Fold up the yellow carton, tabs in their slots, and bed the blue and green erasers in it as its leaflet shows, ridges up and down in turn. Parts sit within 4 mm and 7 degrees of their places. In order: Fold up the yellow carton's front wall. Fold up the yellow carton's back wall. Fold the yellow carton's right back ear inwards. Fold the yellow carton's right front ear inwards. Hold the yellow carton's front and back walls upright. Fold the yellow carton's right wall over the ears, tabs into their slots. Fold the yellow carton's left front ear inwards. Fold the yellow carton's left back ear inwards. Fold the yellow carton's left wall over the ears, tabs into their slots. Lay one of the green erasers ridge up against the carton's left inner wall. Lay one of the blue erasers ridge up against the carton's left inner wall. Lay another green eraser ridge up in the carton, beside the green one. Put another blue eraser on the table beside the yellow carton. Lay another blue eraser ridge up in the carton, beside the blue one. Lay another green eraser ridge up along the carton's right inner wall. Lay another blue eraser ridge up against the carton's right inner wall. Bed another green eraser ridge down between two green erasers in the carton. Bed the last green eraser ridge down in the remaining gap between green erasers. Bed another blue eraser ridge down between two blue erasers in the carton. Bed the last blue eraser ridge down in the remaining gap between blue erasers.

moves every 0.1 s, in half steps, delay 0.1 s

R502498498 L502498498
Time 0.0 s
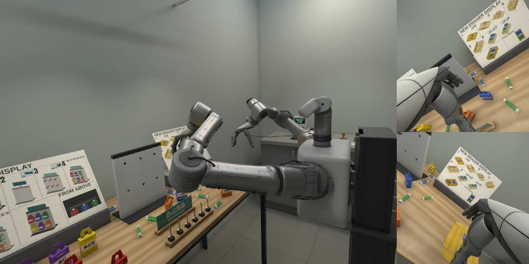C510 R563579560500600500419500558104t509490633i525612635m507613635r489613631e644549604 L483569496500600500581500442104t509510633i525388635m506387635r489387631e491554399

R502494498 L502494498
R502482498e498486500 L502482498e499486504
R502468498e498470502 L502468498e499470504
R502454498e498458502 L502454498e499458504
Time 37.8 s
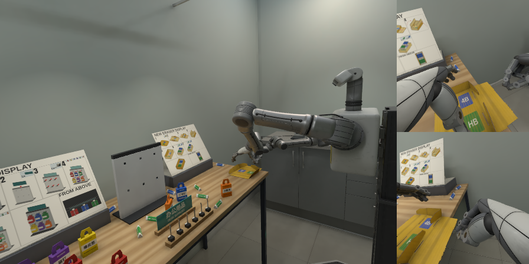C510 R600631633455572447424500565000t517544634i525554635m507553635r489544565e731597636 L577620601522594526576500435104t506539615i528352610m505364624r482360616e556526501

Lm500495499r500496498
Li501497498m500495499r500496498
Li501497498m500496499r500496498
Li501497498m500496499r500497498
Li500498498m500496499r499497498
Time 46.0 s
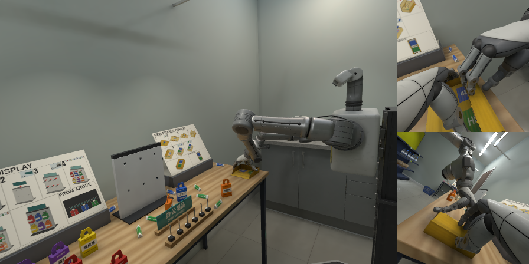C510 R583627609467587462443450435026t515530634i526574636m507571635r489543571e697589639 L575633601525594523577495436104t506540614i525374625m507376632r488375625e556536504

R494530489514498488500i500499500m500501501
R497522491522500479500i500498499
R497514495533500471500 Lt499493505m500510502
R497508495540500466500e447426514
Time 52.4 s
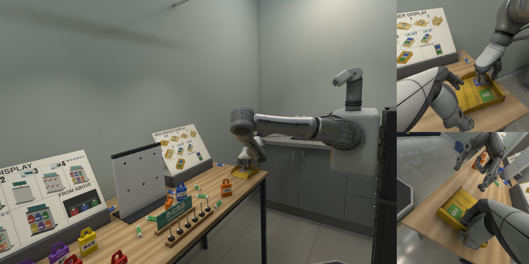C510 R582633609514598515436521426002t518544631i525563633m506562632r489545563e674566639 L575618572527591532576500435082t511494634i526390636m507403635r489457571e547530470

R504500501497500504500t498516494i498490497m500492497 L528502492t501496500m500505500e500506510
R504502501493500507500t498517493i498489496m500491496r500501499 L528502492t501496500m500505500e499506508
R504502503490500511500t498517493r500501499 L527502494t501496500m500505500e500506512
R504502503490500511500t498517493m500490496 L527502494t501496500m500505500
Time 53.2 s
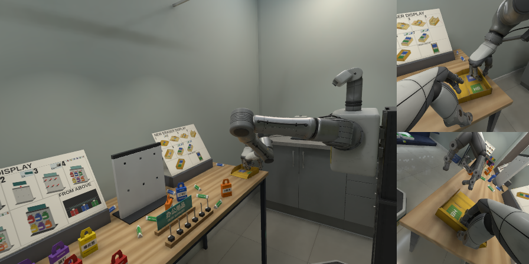C510 R582634609502600503435504424001t518544632i525562634m507561634r489546560e681571641 L586619570527591532576500435067t513485634i526389635m507415635r489457571e547532473

R504504501493500505500t496518493 L517502497m500505500
Rt496518493 L507500497t500498500m500505500
Rt496517493 Lt500498500m500505500
Rt495517493 Lt500498500m500505500
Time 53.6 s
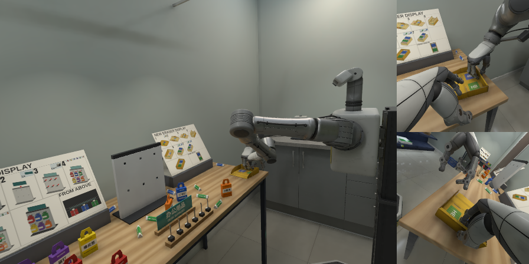C510 R583634609500600500435500424001t518544632i526562634m506561634r489546560e683572641 L588619570527591532576500435061t513482634i526389635m507422635r489457571e547533474

Rt496516493i498489496 Lt500498500m500505500
Rt498508497i499495498m500495498 Lt500498500m500505500
Rt500499500i500500499m500500501 L500502500t500498500m500505500
Ri500501500m500501500 Lt500498500m500505500
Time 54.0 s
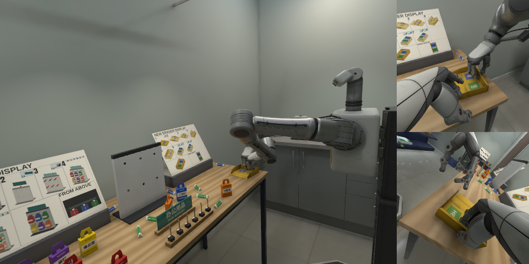C510 R583634609500600500435500424003t518543632i526563634m507561634r489546560e683572641 L588620570527591532576500435055t514480634i526389635m507428635r489457571e547533474

L502502498t500498500m500505500
Rt500499500i500501500m500501499 L502502498t500498500m500505500
Ri500502500m500502500 L502502498t500498500m500505500
R502492498500500502500t499496500i500505500m500504500 L502502500t500498500m500505500
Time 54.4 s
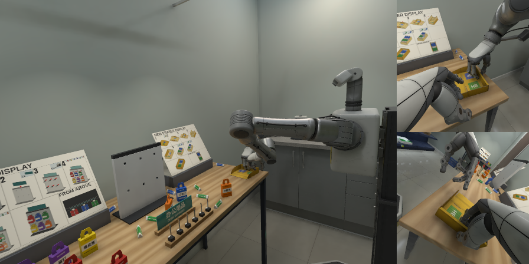C510 R583634609500600500435500424006t517542632i526564634m506563634r489546560e683573641 L588620570527591532576500435050t514478634i526389635m507435635r489457571e547534474

R502476498497500504500 L502502500t500498500m500505500
R502464500495500505500t499496500m500503500r500499502 L502502498t500498500m500505500
R502458500493500505500t499495501i500501501m500502501r500499505e505484505 L502502498t500498500m500505500
R510464512493500505500t499495502m500502501r500499506 L502504498t500498500m500505500
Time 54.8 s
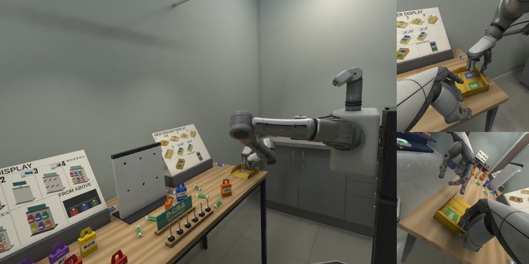C510 R583629609497600497435496424015t516537632i526569635m507567634r489545562e685571642 L588621570527591532576500435045t514476634i526389635m507441636r489457571e547535474

R520470529493500507500t499496502m500502501r500499506 Lt500498500m500504500
R529482543493500507500t499497501r500499505 L500502498t500497500
R534490550493500505500i500501500r500499504 L500502498
R526494539495500503500r500499503 L502502498t500497500
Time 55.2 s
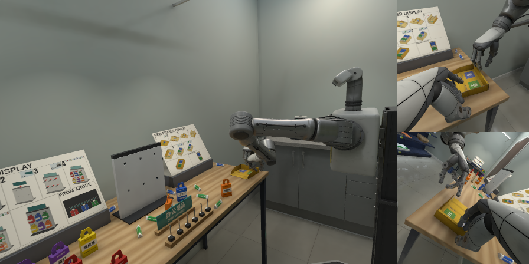C510 R587624617493599492435489425021t516532634i526569635m507569635r489544569e692570644 L588622570527591532576500435040t515473634i526389635m507445636r489457571e547536474

R513498518 Lt500497500
hold
Lt500497500
Lt500497500
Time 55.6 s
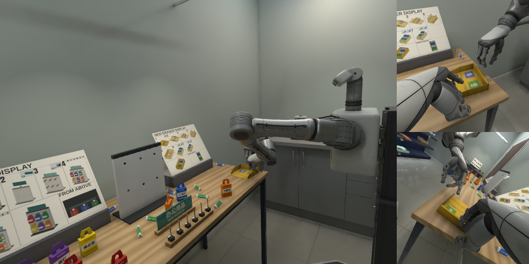C510 R589625620492599491435488425021t515532634i526570635m507569635r489543571e694570645 L588622570527591532576500435037t515470634i526389635m507445636r489457571e547536474

Rt500501500i500502501m500501500
Rt502514499i501517502m501512503r500499504 Lt500498500
Rt507536493i503551494m501537505r499504528 Lt500498500
Rt512558477i503567481m499568494r496542556 Lt500498500
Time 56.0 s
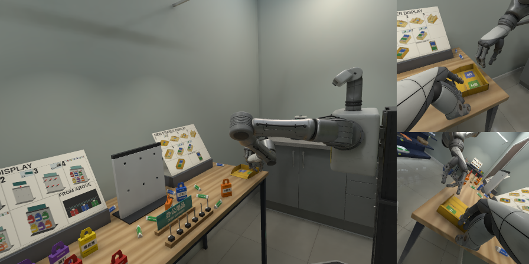C510 R589625620492599491435488425026t518547633i527592637m507585639r489542580e694570645 L588622570527591532576500435034t516467634i526389635m507445636r489457571e547536474

Rt512556470i501557473m498576476r493599538 Lt500498500
Ri500531479m497550476r493602505 Lt500498500
Rt503514488i500513488 Lt500498500
Rt501503497i500504497r499519487 Lt500498500
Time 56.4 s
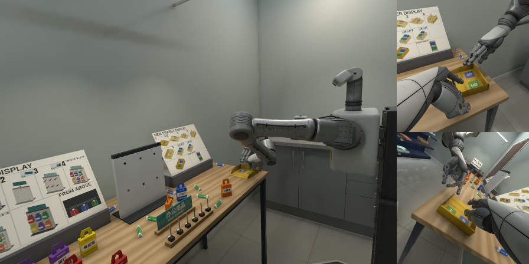C510 R589624620492599491435488425037t530601605i529650610m505659617r481648614e694570645 L588622570527591532576500435031t516464634i526389635m507445636r489457571e547536474

Rt499497502i501495505m500483512r501498501 Lt500498500
Rt499496500i502484513m500430519r503454520 Lt500498500
Rt498489499i502477517m501391485r506403500 Lt500498500
Rt498487497i502481512m501410439r507403457 Lt500498500
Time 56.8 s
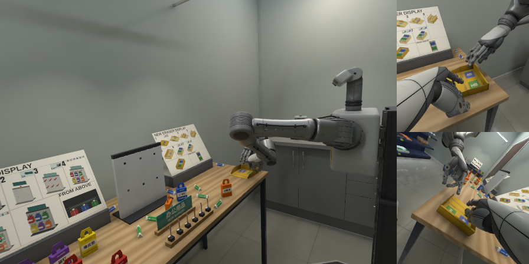C510 R589625620492599491435488425000t529597604i531636622m505584633r484597630e694570645 L588622570527591532576500435029t516462634i526389635m507445636r489457571e547536474

Rt499490499i501488507m501459437r506443435 Lt500498500
Rt499494499i500490505r502486458 Lt500498500
Rt500497499 Lt500498500
R500498498r500501494 Lt500498500
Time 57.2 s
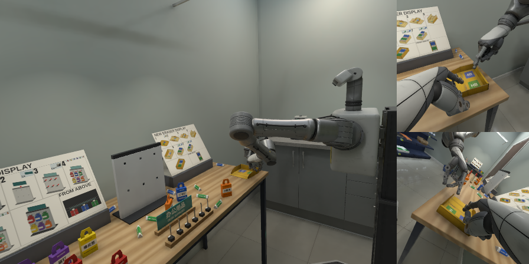C510 R589624620492599491435488425000t528587602i531620631m505543572r489540568e694570645 L588622570527591532576500435027t517460634i526389635m507445636r489457571e547536474

Rt500498501m500500498 Lt500498500
Rt500499501 Lt500498500
Rm500500498 Lt500498500
Lt500498500
Lt500498500
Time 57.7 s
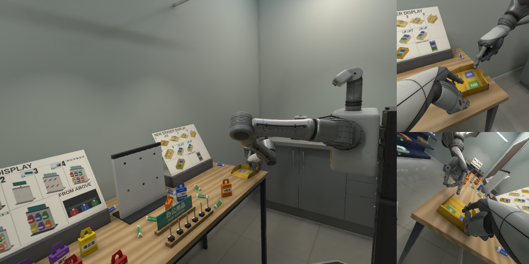C510 R589624620492599491435488425000t527586602i531619631m505543571r490541564e694570645 L588622570527591532576500435023t517456634i526389635m507445636r489457571e547536474

Lt500498500
Lt500499500
Lt500498499i500502501m500503499r500500499
Lt500501500i499500500m500501500r501500500
Lt500499500i500503500
Li500503500r500500501
Lt500498500i500504500
Li500504500
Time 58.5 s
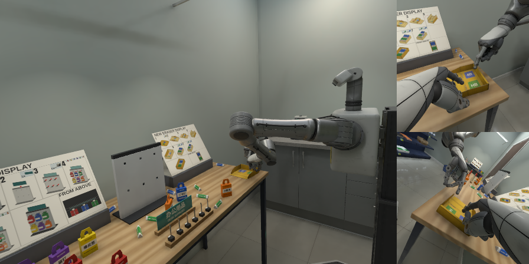C510 R589625620492599491435488425000t527586602i531619631m505543571r490541564e694570645 L588622570527591532576500435019t518455634i525394636m507445636r489457572e547536474

Li500504500
Li500504500
Li500504500
Li500504500
Li500504500
Li500504500
Li500504500
Li500504500
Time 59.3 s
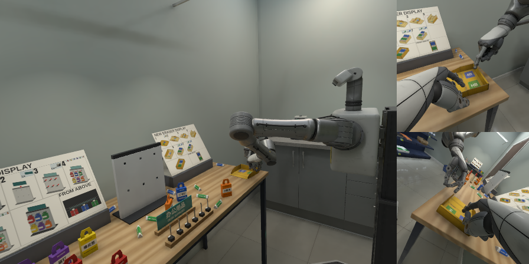C510 R589625620492599491435488425000t527586602i531619631m505543571r490541564e694570645 L588622570527591532576500435015t518455635i525403636m507445636r489457572e547536474

Li500504500
Li500504500
Li500504500
Li500504500
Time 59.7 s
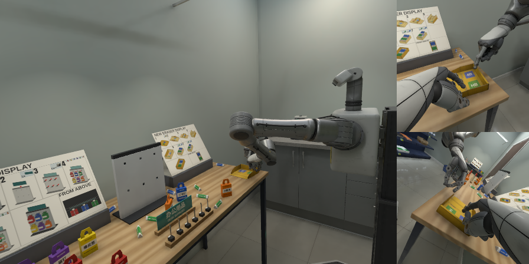C510 R589625620492599491435488425000t527586602i531619631m505543571r490541564e694570645 L588622570527591532576500435012t518455635i525408636m507445636r489457572e547536474

Li500504500
Li500505500
Li500505500
Li500505500
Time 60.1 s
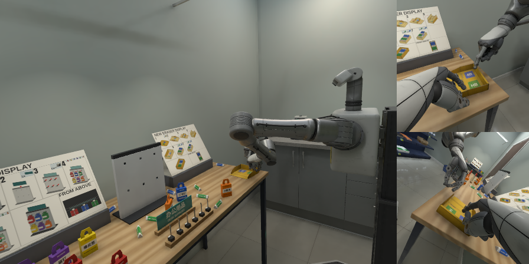C510 R589625620492599491435488425000t527586602i531619631m505543571r490541564e694570645 L588622570527591532576500435009t518455635i525414636m507445636r489457572e547536474

Li500505500
L500500498502502500500i500505500
R501514492500506500500 L491510494502506500500i500506500e498504489
R502536486500512500500 L481524491500512500500i500506500
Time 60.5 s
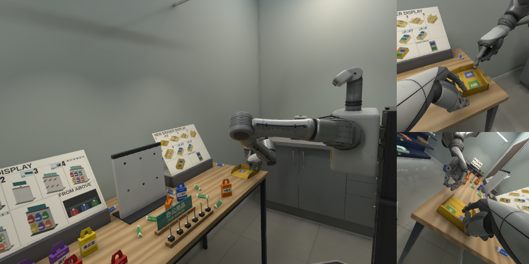C510 R589625620492599491435488425000t527586602i531619631m505543571r490541564e694570645 L588622570528591532575500434006t518455635i525421636m507445636r489457572e547536474

R504548488500512500500 L481532491500512500500i500506500
R503546494e501522494 L491536494i500506500
R502538498e495514495 L498536498i500506500
R504532499e495516495 L500532500i500506500
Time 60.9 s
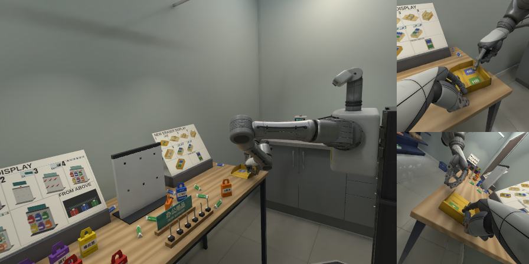C510 R589634618492599491430488429000t527586602i531619631m505543571r490541564e695574644 L585629569530591530571500429002t518455635i525428636m507445636r489457572e546542471

R504524499 L483520503i500506500
R502518498 L460506510i500506500
L446498524i500506500e500490500
L447498540i500506500e503486521
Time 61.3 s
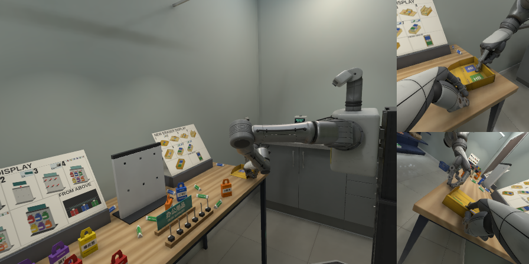C510 R589638618491599491430487429000t527586602i531620631m505543571r490541564e695577643 L579633570530591530571500430000t518455635i525436636m507445636r489457572e546543471

L463498555i500506500
R502504500i500498500 L482498564i500506500
L506498564t501495499i500502499m500501499r500500499
R502504498i500497501 L525498559r500499497
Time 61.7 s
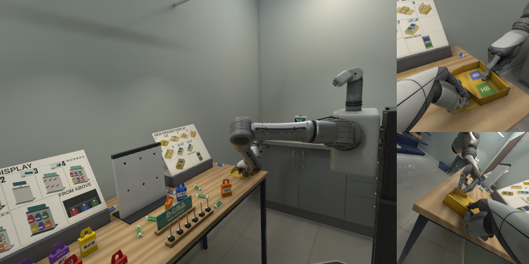C510 R589639618491599491430487429000t527586602i531621630m505543571r490541564e695577643 L573633582530591530571500429000t517455635i525443636m506447635r489457572e547542480

L535498546t500496499e515502559
L537498532t500496498
Ri499496502 L533498520t500495498i499502499m500502499r500500499
Ri499495502 L529500511t501491497i499505498m500504498r500500497
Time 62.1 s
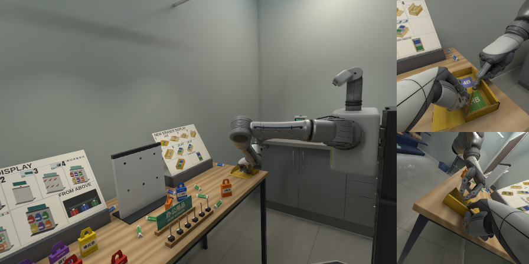C510 R589639618491599490430487429000t527586602i531621630m505543571r490541564e695577643 L579633591530591530571500430000t518453634i526442635m507445635r489456569e550542490

L523500506t501489496i499506498m500505497
L522500502t501489496r500500497
Ri500495502 L516500501t501490496r500499497
L506498499t501490496
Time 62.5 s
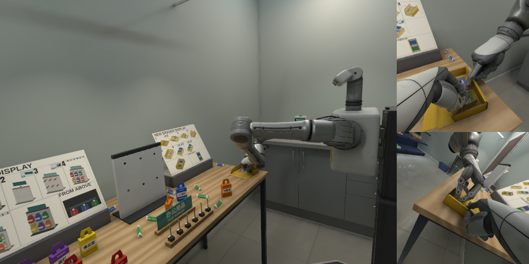C510 R589639618491599490430487429000t527586602i531620630m505543571r490541564e695577643 L584633592530591530571500430000t518452634i526442635m507446635r489456565e550543492

Ri500494502 L487498494t501490497r500499497
L468498487t501490497r500499497
Ri499494502 L459498479t501490496e491496470
L460496473t501491496i499505498m499504498e491492468
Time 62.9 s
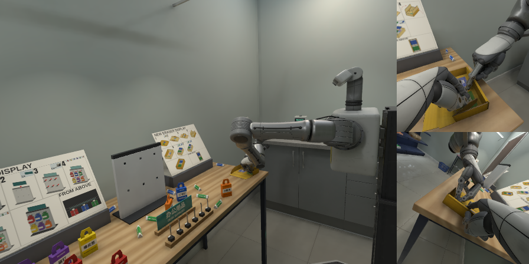C510 R589639618491599490430487429000t527586602i531620631m505543571r490541564e695577643 L580633591530591530571500430000t518452634i526442635m507446635r489454561e549543488

L460494461t500493497i499504498e489488458
Ri499494503 L460490449t501491497i498505498
L467468452t501490497m500505498
L476442470t501490496r500499499
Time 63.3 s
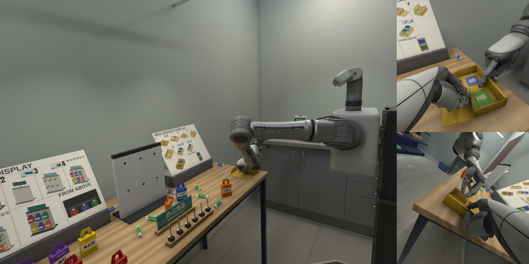C510 R589639618491599490430487429000t527586602i531620631m505543571r490541564e695577643 L572632583529591530571500430000t518452634i526442635m507446635r489454561e547540478

L466448511t501490496
Ri500496501 L449474551t501491497m499504498e512472538
Ri500495501 L432494580t501492497i499505498e516484563
Ri501496501 L425496591t500497499i500502499m499501499r500500501e520496576
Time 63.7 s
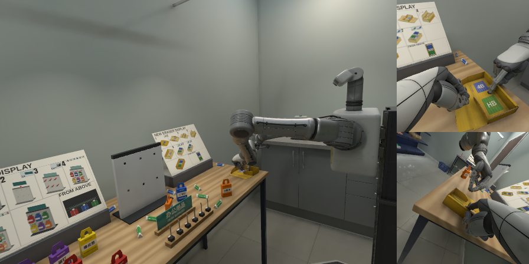C510 R589638618491599490430487430000t527586602i531619631m505543571r490541564e695577643 L563624587530591530571500430000t518452634i525442635m507446635r489453560e549533482

Ri500494502 L425496591t500498499m500501500r500501502e523502581
L429498586r500502503e527506581
L447512562r500502503
L470530538r500501503
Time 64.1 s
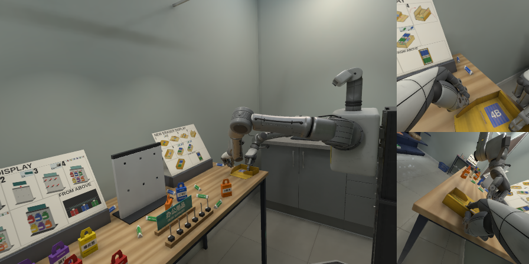C510 R589639618491599490430487429000t527586602i532619631m505543571r490541564e695577643 L548624605531591530571499429000t518453634i526442635m507446635r489455563e553533497

Ri499493502 L488542514
L496544501m499501499
L503532478
L511512457
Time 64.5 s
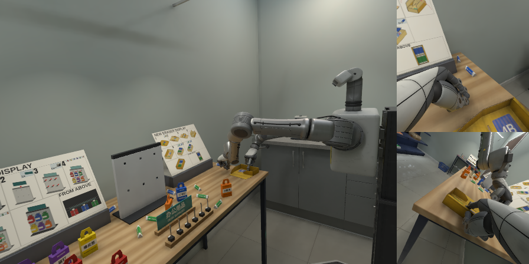C510 R589639618491599490430487429000t527586602i531619631m505543571r490541564e695577643 L545632608530591530571500429000t518453634i526442635m506446635r489455565e553541498

Ri499493503 L529500444
L549498445e485500457
L561498461m501501499
L562498480t500496499m501502499
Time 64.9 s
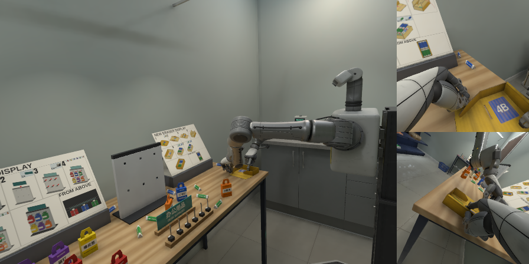C510 R589638618491599490430487429000t527586602i531619631m505543571r490541564e695577643 L552633598529591531571501430000t518453634i526442635m506446635r489455565e549542488

L559500501t501492497i499505498m500504498
L554502515t501489496i498506498m499505498r500499498
L547500526t501490496r500499497
L538500530t501490497m500504498
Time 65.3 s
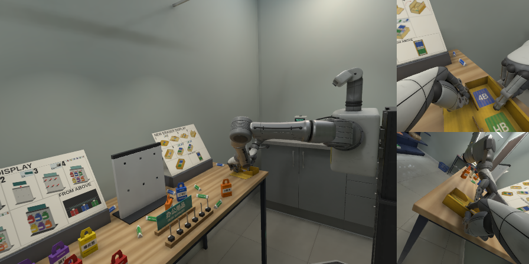C510 R589638618491599490430486429000t527586602i531619631m505543571r490541564e695577643 L564633599529591530571500430000t518452634i526442635m506447634r489455564e550543492

L525498532t501490497r500499498e516500541
L515498533t501492497i499505498m500503498r500499498e516496539
L510498528t500498499i500502500m499500500
L509500520r500501501
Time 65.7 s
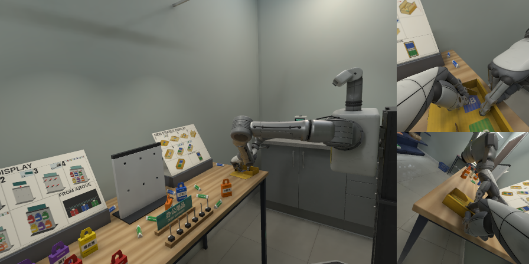C510 R589638618491599490430486429000t527586602i531618631m505543571r490541564e695577643 L568633606530591530571500430000t518452634i525442635m506447634r489453561e553543499

Lr500502503
Lm501500500r500502504
Ri501494502 L497500483
L490500464
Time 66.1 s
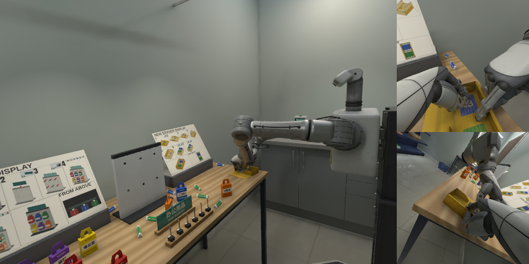C510 R589638618490599490430486430000t527586602i530618631m505543571r490541564e695577643 L569633607529591530571500430000t518453634i526442636m506447635r489455564e553543499

L479498454
Ri501495501 L471498457r500500501
L459494463t500498499
L451490468m499500500e489486466
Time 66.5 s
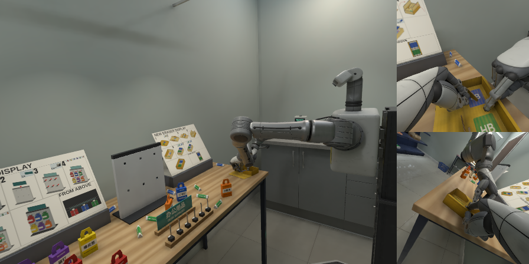C510 R589638618490599490430486430000t527586602i531618631m505543571r490541564e695577643 L564633599529591530571500430000t518453634i526442636m507447635r489456565e550543490

L458468471e496464477
Ri500494502 L472442475
Ri500494502 L480452458507500493500
L484484435515500484500t501497499
